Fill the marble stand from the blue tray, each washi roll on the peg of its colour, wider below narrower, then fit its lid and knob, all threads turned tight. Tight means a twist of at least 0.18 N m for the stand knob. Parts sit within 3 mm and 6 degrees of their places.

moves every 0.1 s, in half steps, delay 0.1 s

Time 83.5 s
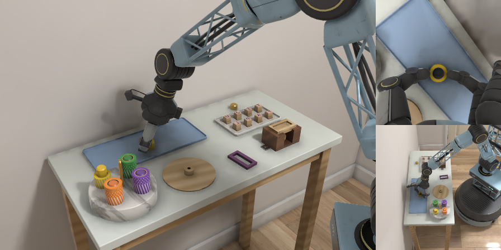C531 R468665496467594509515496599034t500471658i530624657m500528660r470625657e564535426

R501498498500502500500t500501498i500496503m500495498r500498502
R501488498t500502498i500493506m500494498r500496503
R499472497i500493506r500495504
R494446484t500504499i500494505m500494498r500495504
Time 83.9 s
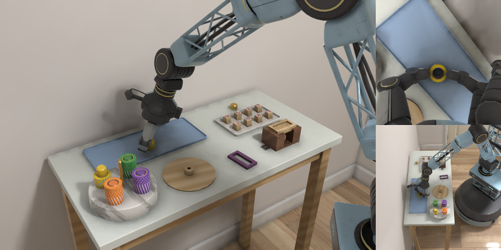C531 R468663496467594510516496599033t500470658i530620661m500526660r470621660e565534425

R485430467i500492506r500492506
R475430442t500505498i500492506m500493497r500492506
R466444422i500492505r500492506
R462458407t500506498i500492505m500491497r500492505
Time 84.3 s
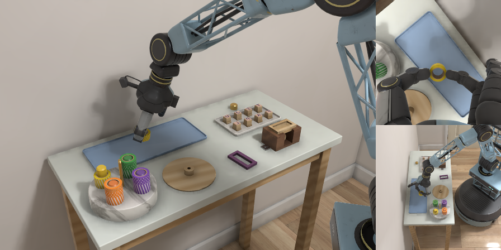C531 R464650487467594510516496599032t500470658i530611667m500526660r470613666e571531418

R461466404t500507497i500492505m500490496r500492505
R459472403t500508497i500492505m500489496r500492505
R458474402m500488495r500492504
R459476401501500498500r500493503
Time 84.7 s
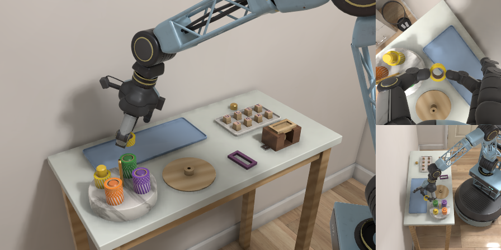C531 R456643467467594510517496599032t500471658i530602673m500526660r470604672e573530410

R460480402i500498501m500489496r500495503
R464488411498500499500m500488495r500495502
R469496429t500509496m500486494
R481506452t500508496i500498501m500487494
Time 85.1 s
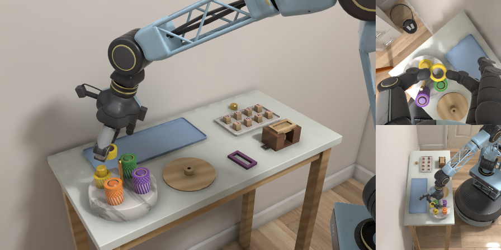C531 R448639447468594510517495598032t500471658i530599675m500526660r470597675e571530405

R490512475t500505498m500492497r500498501
R497508493m500493497
hold
R501500498i500499500
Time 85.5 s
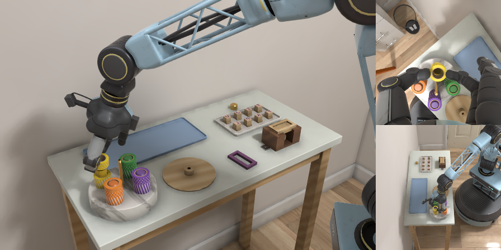C531 R445641442468594510517496598032t500471658i530598675m500526660r470594676e570530404

R500500500
R500502500
R500506500i500498501r500501500
R500514500
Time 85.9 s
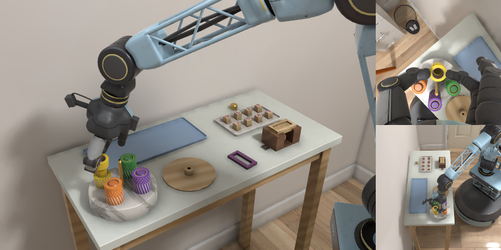C531 R446641442468594510517496599032t500471658i530597676m500526660r470594677e570530404

R500522500
R502526501
R500526500
R500522500
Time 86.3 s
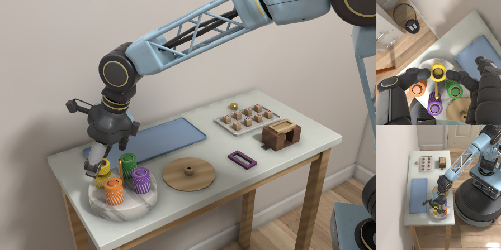C531 R446646442468594510517496599032t500471658i530595677m500526660r470595677e568531404

hold
hold
R500500500
hold
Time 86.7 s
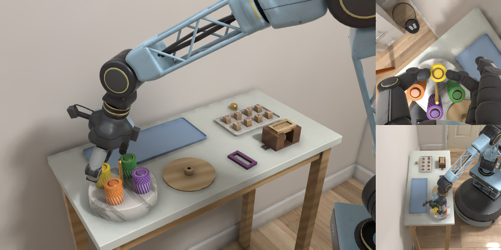C531 R446648442468594510517496599032t500471658i530595677m500526660r470595677e567532404

Rt500503499m500494498
Rt500501499m500498499
Rt500499500m500501500
R500500500500502500500
R500498500t500498500m500502500
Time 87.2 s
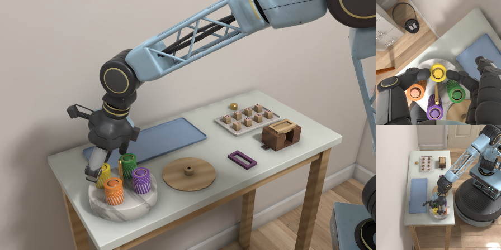C531 R446648442468594510517496598033t500470658i530595677m500527660r470595677e567532404

R500486500t500497500i500511494m500503500r500511494
R503468502t500498500i500517491r500517491
R519444507501504498500i500521487r500523486
R538432515i500518487r500516489
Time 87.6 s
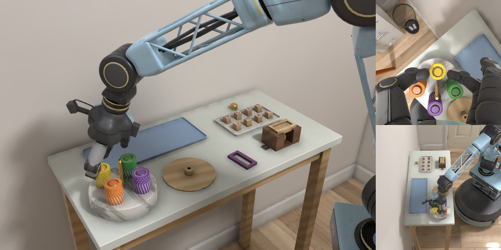C531 R447642442468594510519495598038t500468658i530611668m500529660r470611668e571530404

R567452526501506498500i500510492r500510492
R590490538499506497500i500508493r500505496
R599522541499506497500i500505496r500509492
R599538541499506497500i500504497
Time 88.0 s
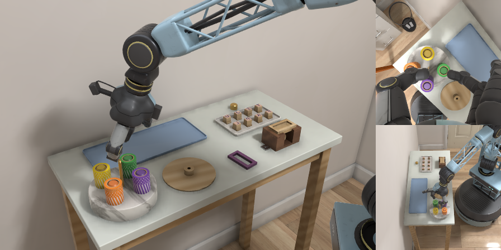C531 R464637449469594512523495597038t500468658i530623659m500530660r470620661e586526406

R597546538499506497500r500505496
R596548539500506496500r500503497
R596548539500506496500
R591548539499506497500r500501499
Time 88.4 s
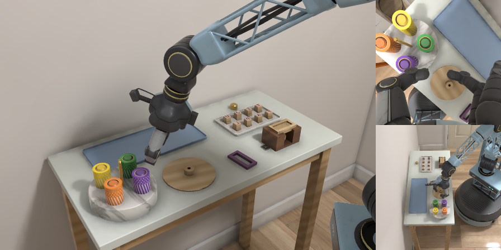C531 R485647458471595513527495596038t500468658i530625657m500530660r470624657e596524408

R581550532499504497500
R566546527500504496500
R541538517
R521526508501502498500
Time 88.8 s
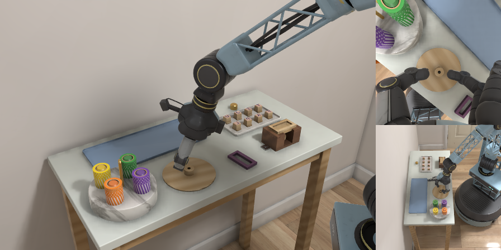C531 R499657463473595513529495596038t500468658i530625657m500530660r470625657e600523409

R508514503
hold
hold
hold
R497510501
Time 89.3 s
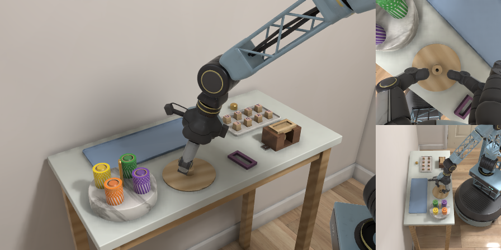C531 R500659463474595514530494595038t500468658i530625657m500530660r470625657e599523409

R497520501
R498532499
R500536500500502500500
R500532500
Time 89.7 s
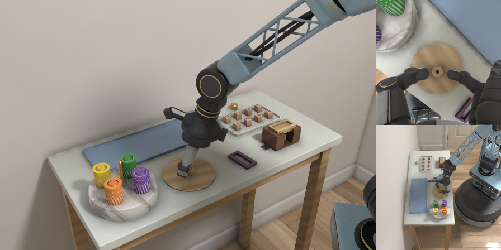C531 R500664463474596514530494595038t500468658i530625657m500530660r470625657e594524409

R498522499
R501510498
R500504500
hold
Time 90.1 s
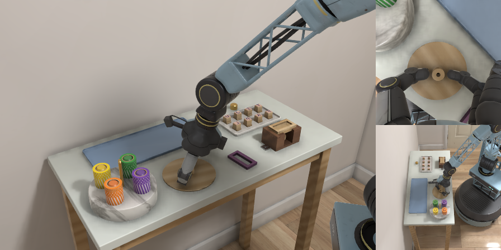C531 R500668463474596514530494595038t500468658i530625657m500530660r470625657e592524409

hold
Rt500504500m500496500
R500500500500498500500t500507500m500493500
Rt500510500m500490500
Rt500501500m500498499
R500500500500498500500t500504498i500497502m500491496r500496504
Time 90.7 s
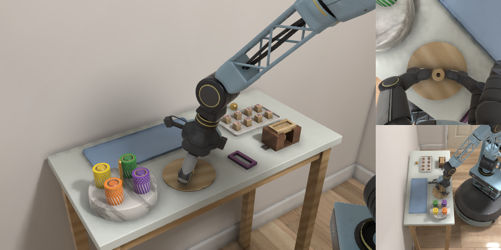C531 R500668463474596514529494595025t500475658i530625657m500523661r470625657e592524409

Rt500508495i500494505m500484491r500493506
Rt500513493i500492506m500479488r500493506
R500498500i500492506m500482490r500492506
R500486500t500514493i500492506m500480490r500492506
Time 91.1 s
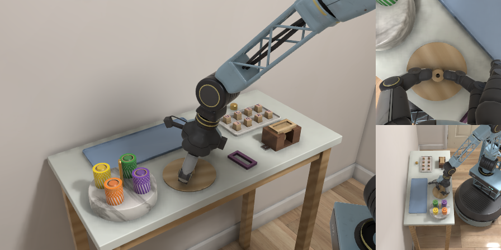C531 R499668463474596513529494596021t500476657i530618662m500520658r470619662e592524409

R500470500i500492505r500492506
R497444498i500492505r500492505
R488420493i500492505m500479490r500492505
R473408483i500492505r500492505
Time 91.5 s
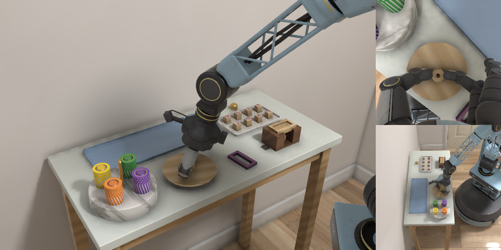C531 R499659463474595514529494596020t500476657i530608669m500520658r470609669e600523409

R457410475i500492505r500492505
R439422466498500499500i500491504m500480490
R427436458
R417452452t500513494i500495502m500481491r500499500
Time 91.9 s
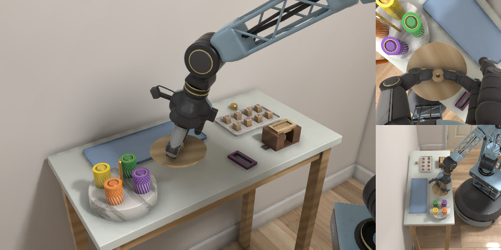C531 R489641457474596513529495596020t500476657i530598675m500520659r470600674e601523408

R412460449500502500500
R410468448
R412476449t500512494r500497501
R420490454m500482491
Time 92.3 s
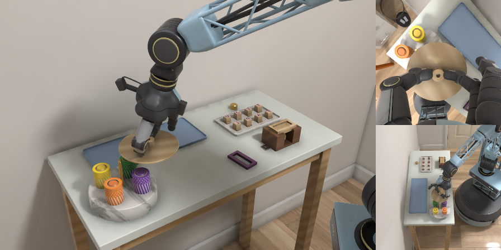C531 R470633446475596514530495595020t500476657i530595676m500520659r470599674e589525405

R435504461r500496501
R460516477r500497501
R485518490
R497512498
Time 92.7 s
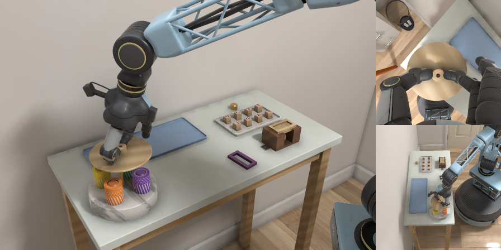C531 R458635440475596513530494595020t500476657i530595676m500520659r470595676e580527403

hold
R500500500499500502500
hold
hold
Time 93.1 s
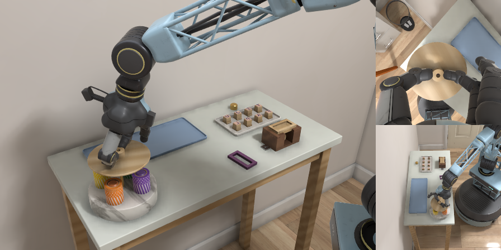C531 R458636439474596513530495595020t500476657i530595676m500520659r470594676e581527404

R501508503
R501516503
R499522502
R500522500
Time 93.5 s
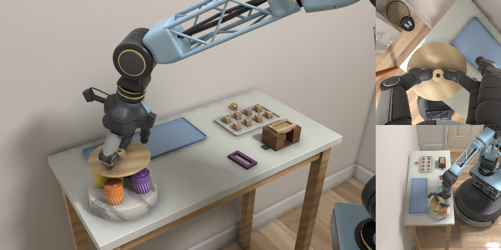C531 R458638440474596513530495595020t500476657i530595676m500520659r470594676e579527404

R500524500
R500526500m500483492
R500524500
R500520500
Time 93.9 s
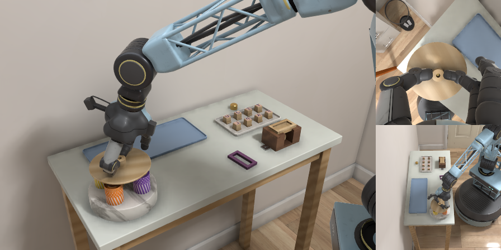C531 R458644440474596513530495595020t500476657i530595676m500520659r470594676e577528403

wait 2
R500502500
hold
Rt500509495m500486494
Rt500503499m500495499
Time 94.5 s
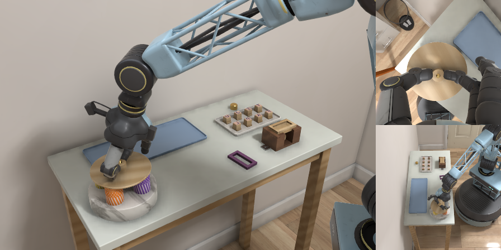C531 R458645440474596513530495595022t500476657i530595676m500521660r470594676e577528403

Rt500499500m500499500
Rm500501500
R500500500500498500500t500499500
R500488500500496500500t500499500
R504474505501492498500t500497500m500502500
R515454521504480498500t500493500i500510495m500507500r500510495
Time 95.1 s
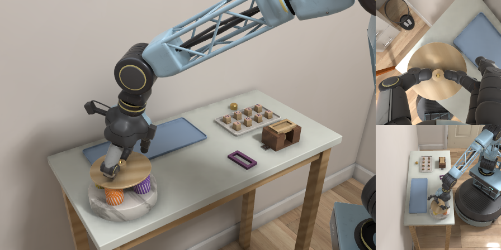C531 R458643440474596513527495596025t500474657i530595676m500522659r470594676e578528404

R529448544504468498500t500494500i500517491r500517491
R546464569503458495500t500497501i500517490r500517491
R556488583504454493500i500516489r500516489
R560508588504454493500i500513490r500514489
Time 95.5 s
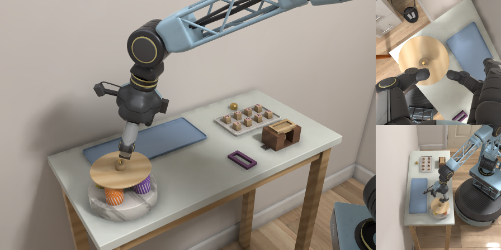C531 R467636453474596508499491600036t500469658i530613666m500529660r470613666e585526408

R562516589504454493500i500510493r500511491
R561520591504454493500i500506495
R561520591506454494500i500503497r500504497
R561520591506454494500i500501499
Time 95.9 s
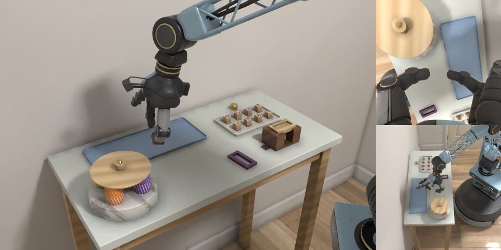C531 R480639472476597503465489593036t500469658i530621660m500529660r470624658e587526413

R559520590506454494500i500505496
R559520590504454493500i500505496
R562520589505452492500
R560520588507454493500
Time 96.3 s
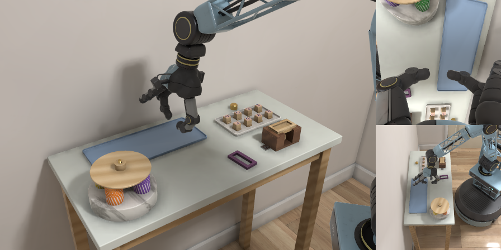C531 R493644491481598498435488575036t500469658i530624657m500529660r470625657e584527420

R559520590506454494500
R559520590506454494500
R559520590506454494500
R560520588507454493500
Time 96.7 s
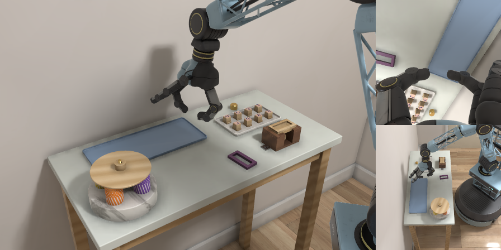C531 R506648509485599496413489548036t500469658i530623658m500529660r470625657e581530429

R562520589507454493500
R560520588506454494500
R560520588506454494500e476520546
R558520588506454494500e465524540
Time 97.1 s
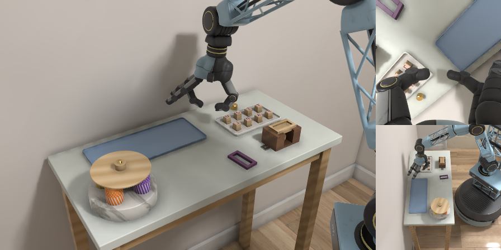C531 R520652528491600496401492515036t500469658i530623658m500529660r470625657e577533439

R557522586507454493500e459528538
R560522588507454493500e461530539
R560520585506456494500e458532540
R553520576506460494500e465530537
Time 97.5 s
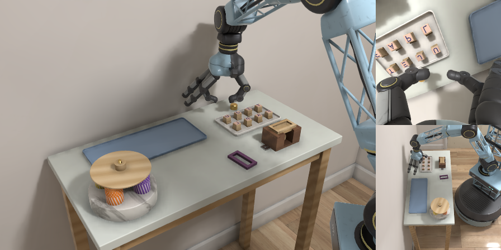C531 R533657547496600497402496481036t500469658i530623658m500529660r470625657e569540448

R543518563506466494500e468528532
R529516544505476496500e474522522
R514512526504486498500e481514512
R508506510e489506502
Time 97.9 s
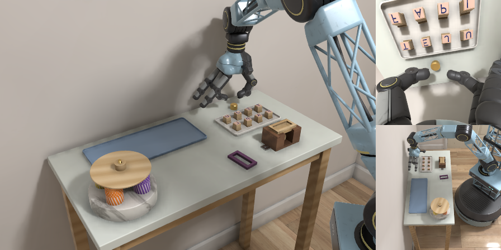C531 R539660557499600499407499463036t500469658i530623658m500529660r470625657e563545454

hold
hold
hold
R501510498
R504520498
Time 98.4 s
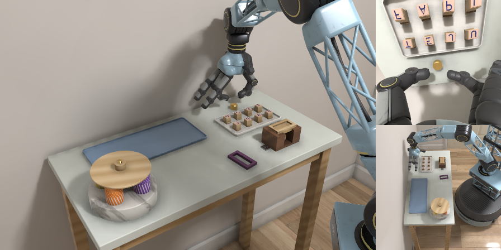C531 R540661557500600500407500462036t500469658i530623658m500529660r470625657e563545454

R504532498
R501538498
R500532500501498498500
R501522498
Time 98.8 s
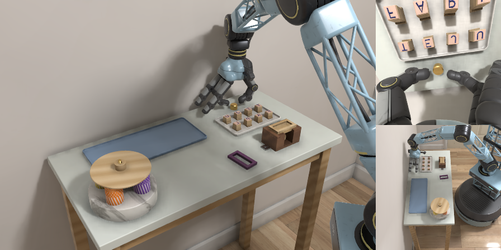C531 R540668557500600500407500462036t500469658i530623658m500529660r470625657e561547455

R499508497500500500500
hold
hold
R500500500
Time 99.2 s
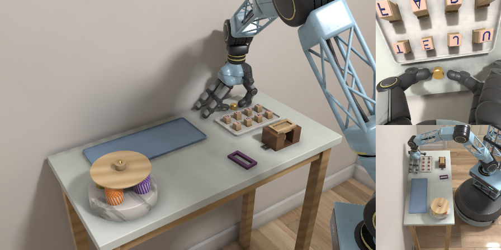C531 R540669557500600500407500462036t500469658i530623658m500529660r470625657e561547456

Rt500502500m500499500
Rt500505500m500495500
R500500500500498500500t500509500m500492500
Rt500511500m500489500
R500500500500498500500t500500499i500501499m500498499r500499501
Rt500502497i500498501m500493496r500495504
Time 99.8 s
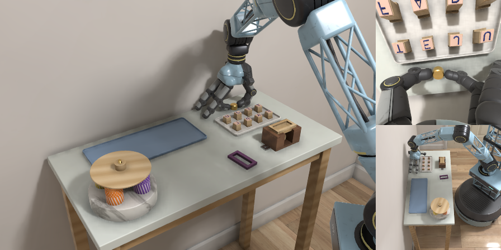C531 R540670557500600500408500461022t500477658i530623658m500522660r470625657e561547456

Rt500507494i500495504m500484490r500493506
R500498500500498500500t500512493i500493506m500480489r500493506
R500496500i500493505m500483491r500492506
R500486500t500513495i500494505m500480491r500492506
